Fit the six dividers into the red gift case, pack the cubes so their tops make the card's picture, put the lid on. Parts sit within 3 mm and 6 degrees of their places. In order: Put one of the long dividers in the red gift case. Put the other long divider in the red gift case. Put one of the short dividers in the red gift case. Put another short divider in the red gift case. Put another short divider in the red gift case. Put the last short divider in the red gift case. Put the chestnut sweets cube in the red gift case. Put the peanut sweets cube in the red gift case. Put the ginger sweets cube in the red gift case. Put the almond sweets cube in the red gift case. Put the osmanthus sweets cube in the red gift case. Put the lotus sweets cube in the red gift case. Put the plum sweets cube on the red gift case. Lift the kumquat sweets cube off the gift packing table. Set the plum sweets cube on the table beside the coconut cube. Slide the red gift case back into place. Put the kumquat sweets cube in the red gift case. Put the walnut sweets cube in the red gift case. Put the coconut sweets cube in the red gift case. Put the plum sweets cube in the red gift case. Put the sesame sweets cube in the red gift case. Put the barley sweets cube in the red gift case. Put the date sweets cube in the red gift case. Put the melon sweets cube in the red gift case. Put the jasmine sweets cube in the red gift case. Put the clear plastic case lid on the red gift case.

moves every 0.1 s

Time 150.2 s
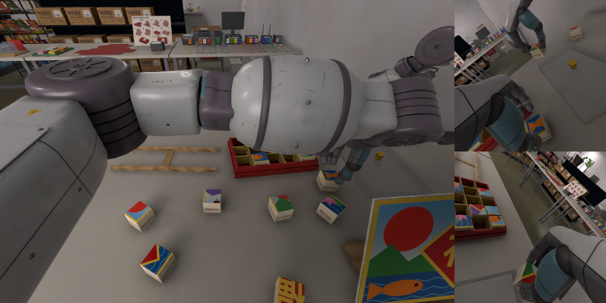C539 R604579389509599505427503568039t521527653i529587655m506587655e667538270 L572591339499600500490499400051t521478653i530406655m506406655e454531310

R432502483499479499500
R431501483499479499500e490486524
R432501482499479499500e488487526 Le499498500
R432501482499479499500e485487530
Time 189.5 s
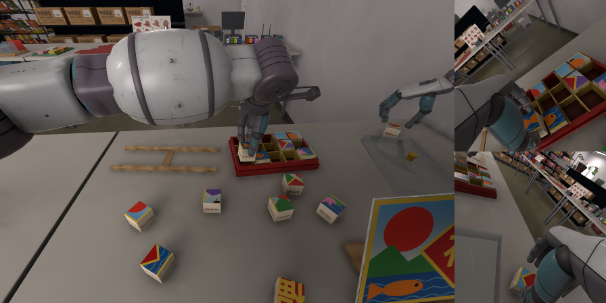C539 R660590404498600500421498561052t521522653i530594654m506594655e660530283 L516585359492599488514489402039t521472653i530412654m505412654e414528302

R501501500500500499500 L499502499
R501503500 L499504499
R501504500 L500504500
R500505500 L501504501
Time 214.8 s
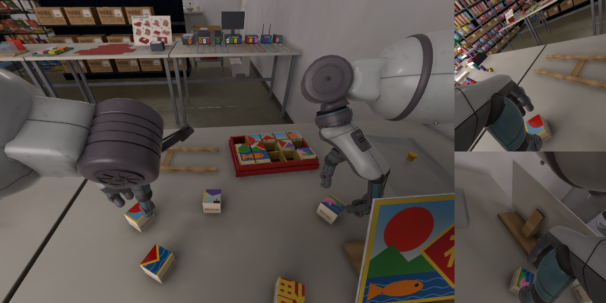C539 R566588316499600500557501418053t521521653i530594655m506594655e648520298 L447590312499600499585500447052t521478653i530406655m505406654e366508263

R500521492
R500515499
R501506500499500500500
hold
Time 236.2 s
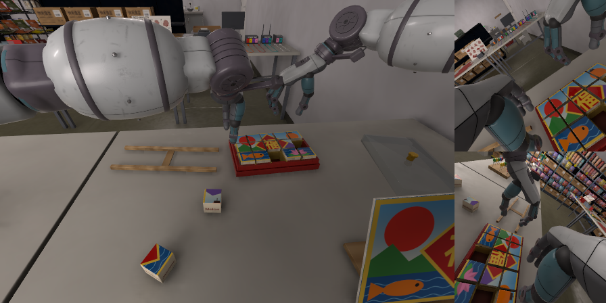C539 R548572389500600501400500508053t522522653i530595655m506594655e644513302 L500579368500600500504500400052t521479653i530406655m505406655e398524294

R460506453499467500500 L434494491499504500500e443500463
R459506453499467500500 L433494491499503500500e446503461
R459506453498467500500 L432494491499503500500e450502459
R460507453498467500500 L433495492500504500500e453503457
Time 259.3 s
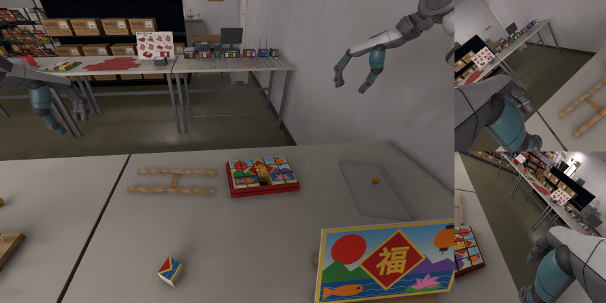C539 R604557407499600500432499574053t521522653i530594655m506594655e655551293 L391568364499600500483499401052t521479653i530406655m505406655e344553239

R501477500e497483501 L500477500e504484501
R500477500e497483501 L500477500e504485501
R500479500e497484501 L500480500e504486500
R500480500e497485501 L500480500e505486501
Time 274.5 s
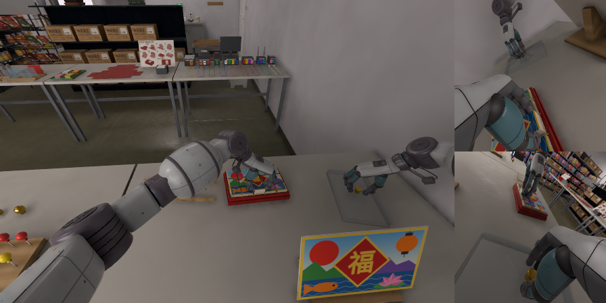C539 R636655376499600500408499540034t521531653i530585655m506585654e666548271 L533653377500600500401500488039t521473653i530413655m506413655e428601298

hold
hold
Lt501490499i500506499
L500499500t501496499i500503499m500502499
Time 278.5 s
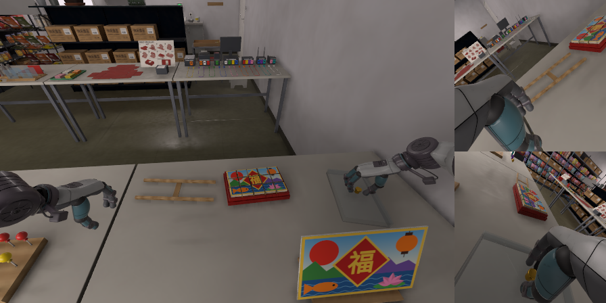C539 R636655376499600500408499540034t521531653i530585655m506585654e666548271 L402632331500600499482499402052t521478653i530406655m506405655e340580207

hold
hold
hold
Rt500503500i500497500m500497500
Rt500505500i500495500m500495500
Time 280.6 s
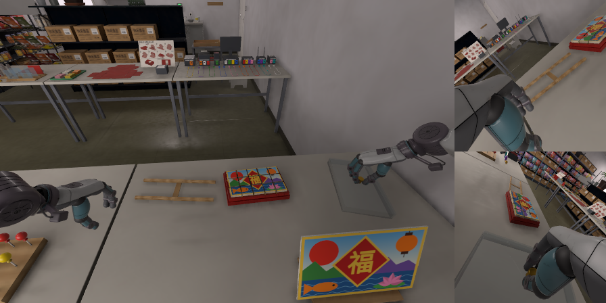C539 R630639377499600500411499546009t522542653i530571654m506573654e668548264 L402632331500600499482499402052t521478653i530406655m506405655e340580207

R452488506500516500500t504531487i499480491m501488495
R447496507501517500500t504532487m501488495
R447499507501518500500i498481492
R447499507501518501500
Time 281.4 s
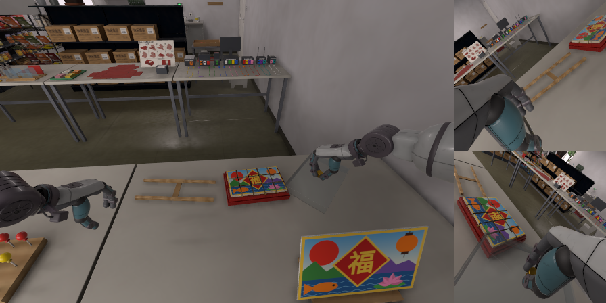C539 R592638382501600499441501581008t522544652i531570654m505573654e666546271 L402632331500600499482499402052t521478653i530406655m506405655e340580207

R449500507501517501500
R448499507501518501500
R448500506500518500500
R447500507500518500500e477498544
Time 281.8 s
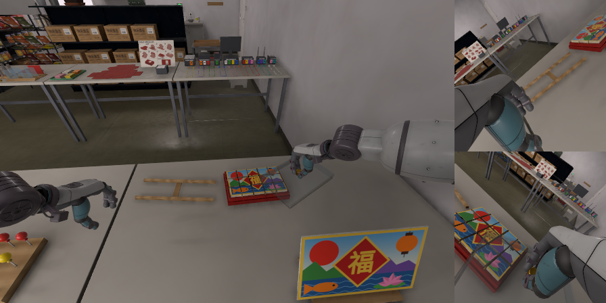C539 R569638385500600500466500594008t522544652i531570654m505573654e661546285 L402632331500600499482499402052t521478653i530406655m506405655e340580207

R447499508501518500500e473496547
R447499508501518500500e468498549
R448500506500518499500
R448499506500518500500
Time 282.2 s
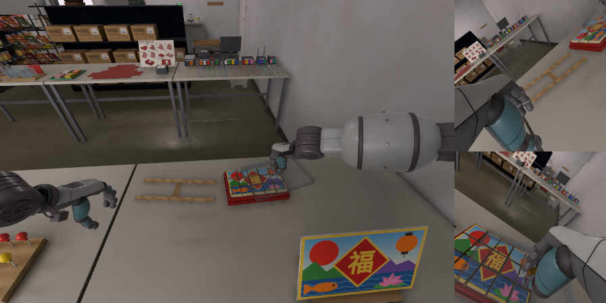C539 R548638388501600501491499600008t522544652i531570654m505573654e648546304 L402632332500600499482499402052t521478653i530406655m506405655e340581207

R449500506500518500500
R451502506500517500500e454503546
R459504505500514499500
R476509504500508499500
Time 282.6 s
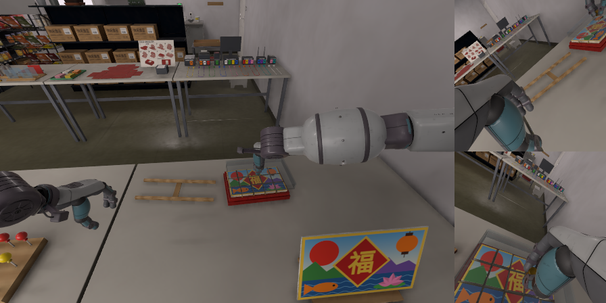C539 R530639390501600501513499599008t522544652i531570654m505573654e632547322 L402632331500600499482499402052t521478653i530406655m506405655e341581207

R492511501
R501507500
hold
hold
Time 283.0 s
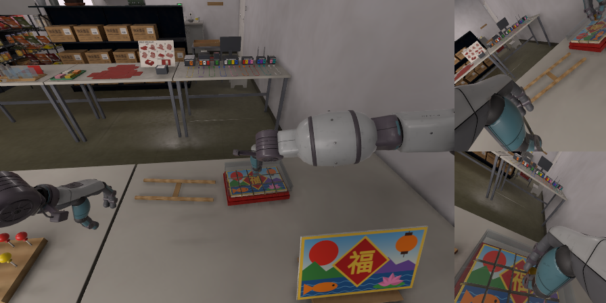C539 R529642391501600501513499599008t522544652i531570654m505573654e628549324 L402632331500600499482499402052t521478653i530406655m506405655e340581207

hold
hold
hold
R501500499500499501500
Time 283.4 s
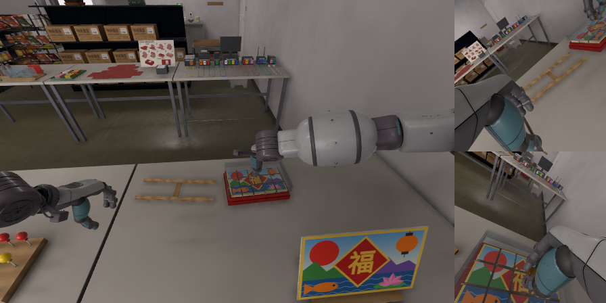C539 R529642391501600500513499599008t522544652i531570654m505573654e628549324 L402632331500600499482499402052t521478653i530406655m506405655e340581207

R500500499498497502500
R500501500497495502500
R500501502497497502500
R501503502497499501500
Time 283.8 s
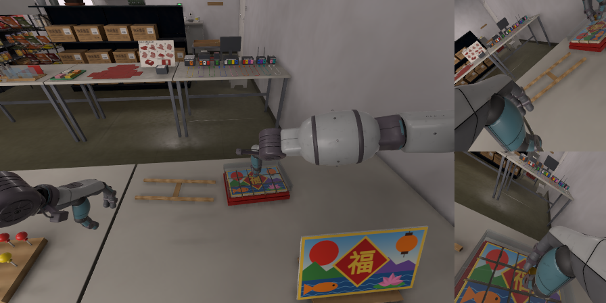C539 R529642391498600497509503600008t522544652i531570654m505573654e630549323 L402632331500600499482499402052t521478653i530406655m506405655e340581207

R500503502497500501500
R500503502
R500503501499500500500
R500503500
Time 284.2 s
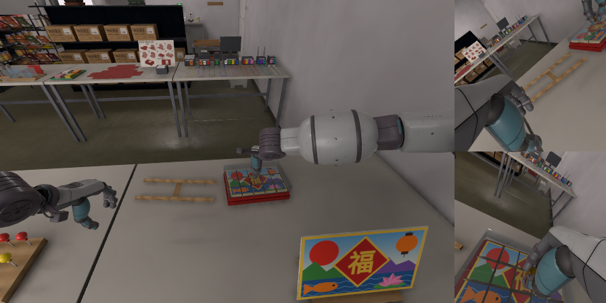C539 R529644391498600494508506599008t522544652i531570654m505573654e629549323 L402632331500600499482499402052t521478653i530406655m506405655e340581207

R500503500
R500503500
R499502499
R498501499t503531487m501487495
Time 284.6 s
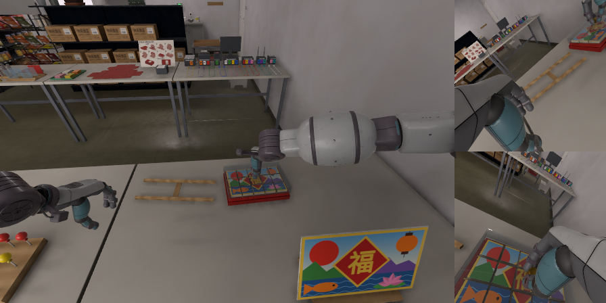C539 R529646391498600494508506599008t522544652i531570654m505573654e629550324 L402632331500600499482499402052t521478653i530406655m506405655e340581207

R498501499
R500501499
R500501498
R500501497501500500500
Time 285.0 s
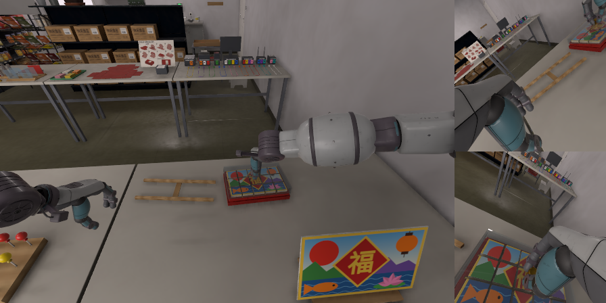C539 R529646391498600494509506599008t522544652i531570654m505573654e629550324 L402632331500600499482499402052t521478653i530406655m506405655e340581207

R500501497502500500500
R500502497503500500500e500499500
R500503498
R500503499502500500500
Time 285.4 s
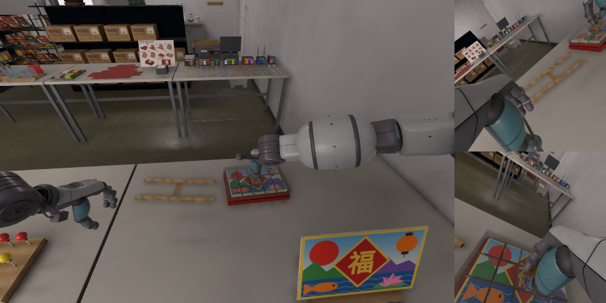C539 R529648390498600498508503600008t522543652i531570654m505573654e629550324 L402632331500600499482499402052t521478653i530406655m506405655e340581207

R500504500
R500505500
R500505500
R500504500
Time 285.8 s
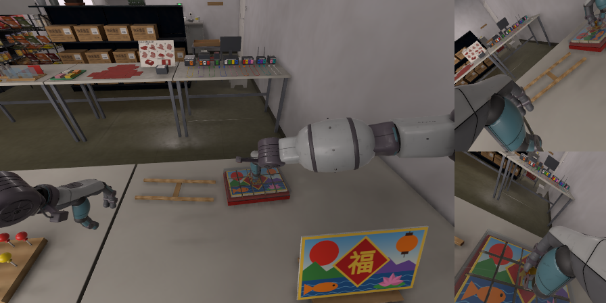C539 R529650390498600499508502600008t522543652i531570654m505573654e628551324 L402632331500600499482499402052t521478653i530406655m506405655e340580207

R500503500
R500503500
hold
R500500500
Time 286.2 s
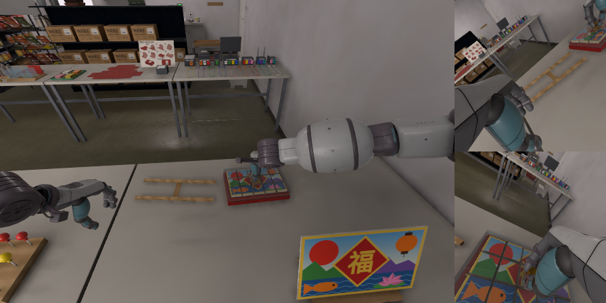C539 R529650391498600499508501600008t522543652i531570654m505572654e628552324 L402632332500600499482499402052t521478653i530406655m506405655e340581207

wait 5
Rt502529488
Rt501515495i499491497m501494498
Rt501500500i500500501m500499500
Rt500499500i500501500m500501500
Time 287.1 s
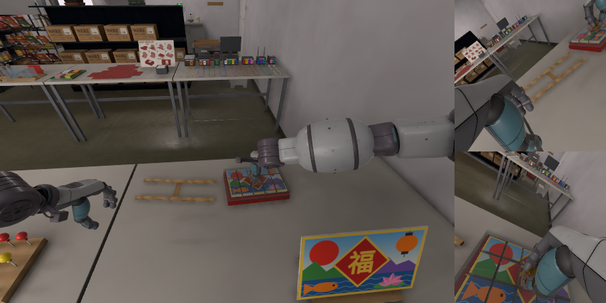C539 R529650390498600499508502600009t522542653i531571654m505573654e628552324 L402632331500600499482499402052t521478653i530406655m506405655e340580207

hold
Rt500500499i500501499m500501499
Rt500499500i500501500m500502500
Rt500495500i500506500m500506500
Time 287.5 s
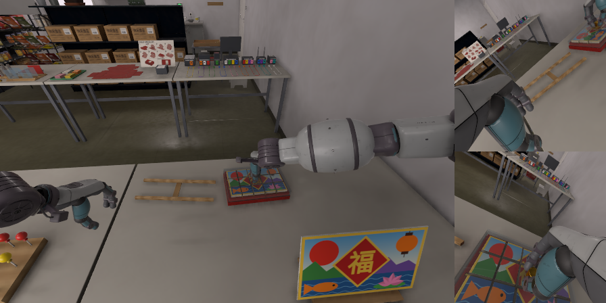C539 R529650390498600498509502600013t522540653i531572654m505575654e628552324 L402632331500600499482499402052t521478653i530406655m506405655e340581207

Rt499491500i499512500m501511500
Rt499488500i499517500m501515500
Ri499517500m501512501
Ri499514500m501506501
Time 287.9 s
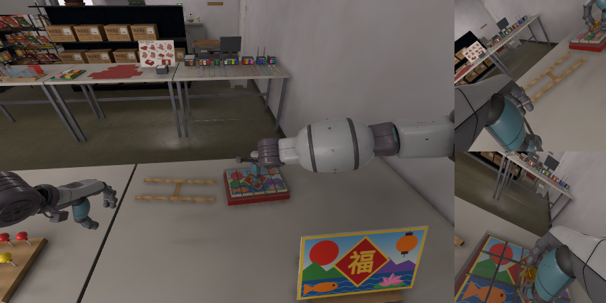C539 R529650390498600499509502600041t521528653i530591654m506589654e628552324 L402632331500600499482499402052t521478653i530406655m506405655e340580207

Rm500503501
R500495500t500500501i500499501m500502501
R500484500i500493501
R505471503m500499501
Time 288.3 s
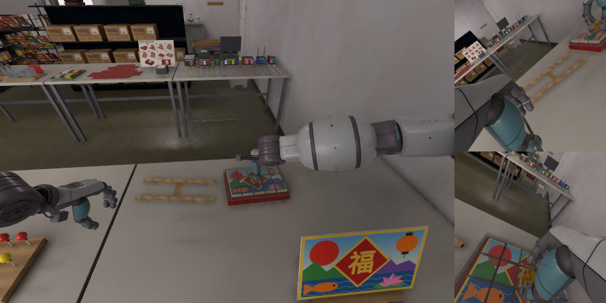C539 R529646390498600499509502600043t521528653i529591655m506591655e629551323 L402632331500600499482499402052t521478653i530406655m506405655e340580206

R514462505m500498500
R528463509e521483482
R542468514
R552474518m500499500
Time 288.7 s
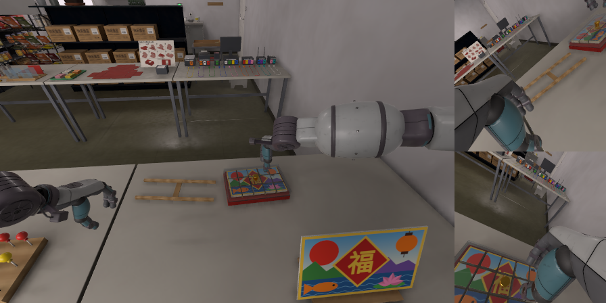C539 R542632395498600498508502600041t521528654i529589655m506589655e637545317 L402632332500600499482499402052t521478653i530406655m506405655e340581207

R555477519
R553477519
R550478517e521494474
R542482515e517492479
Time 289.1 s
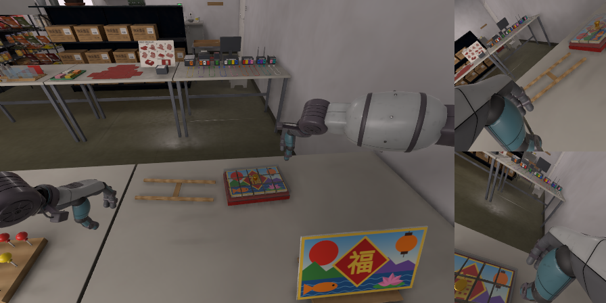C539 R562623402498600498508502600040t521528654i529589655m506588655e648544304 L402632332500600499482499402052t521478653i530406655m506405655e340581207

R531486511e511495485
R518494506
hold
R501502500
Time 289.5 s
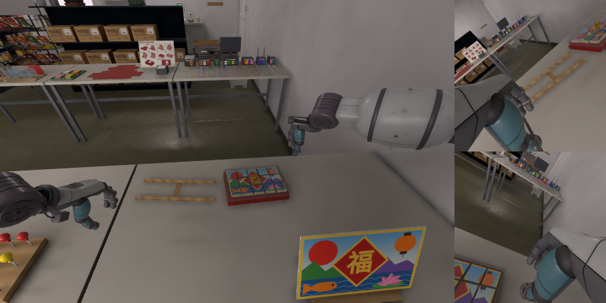C539 R569621404498600498508502600040t521528654i529589655m506588655e651543300 L402633332500600499482499402052t521478653i530406655m506405655e340581207

R499500500
hold
hold
hold
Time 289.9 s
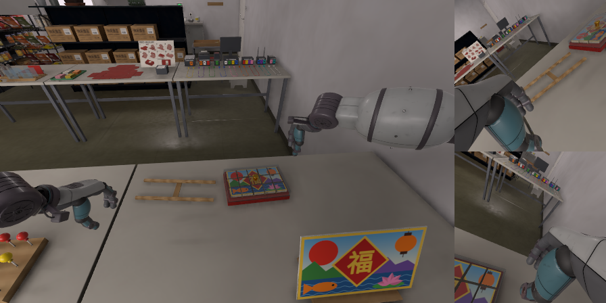C539 R569621404498600498508502600040t521528654i529589655m506588655e651543300 L402633332500600499482499402052t521478653i530406655m506405655e340581207

hold
hold
hold
hold
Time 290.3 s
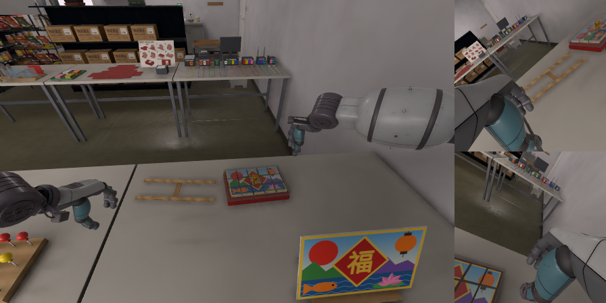C539 R569621404498600498508502600040t521528654i529589655m506588655e651543300 L402633332500600499482499402052t521478653i530406655m506405655e340581207

done
